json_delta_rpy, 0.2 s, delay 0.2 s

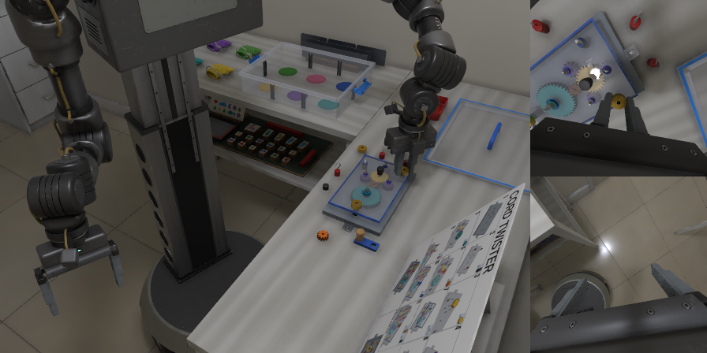R 333 -402 96, 23 -13 -97, -1 -99 13, 110. L 435 378 54, 0 0 -100, 42 91 0, 23. Base. Camera 953 -413 789, -63 44 -64, 60 80 -4

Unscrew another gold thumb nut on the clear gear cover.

{"left": {"rotation": {"roll": 0.0, "pitch": 0.0, "yaw": 23.4}, "grip": 0.00}}
